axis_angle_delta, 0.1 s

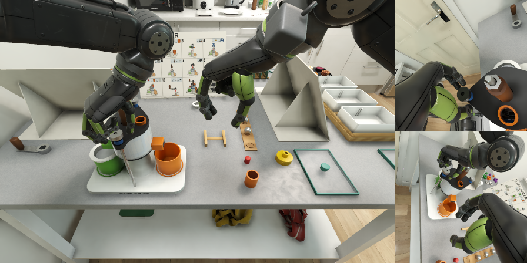R 386 -46 1128, 0 -1 -100, 57 82 -1, 35, tips 15 22 125, 24 72 126, 7 72 125, -10 40 66, -22 39 60. L 432 183 1045, 0 0 -100, 42 -91 0, 39, tips 15 -19 124, 23 -74 125, 6 -74 125, -10 -40 66, -21 -39 60. Base. Head 0 41. Camera 107 0 1337, 75 0 -66, 0 -100 0

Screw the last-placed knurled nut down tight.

right position: 0.0 0.0 0.0; rotation: -0.98 -0.18 0.06 0.1; gripper: 3.5; thumb: 0.0 0.0 0.0; index: 0.0 0.0 0.0; middle: 0.0 0.0 0.0; ring: 0.0 0.0 0.0; little: 0.0 0.0 0.0
left position: 0.0 0.0 0.0; gripper: 3.3; thumb: 0.0 -0.5 0.0; index: 0.0 0.4 0.0; middle: 0.0 0.5 0.0; ring: 0.0 0.0 0.0; little: 0.0 0.0 0.0
base: 0.0 0.0 0.0
head: -0.1 0.1
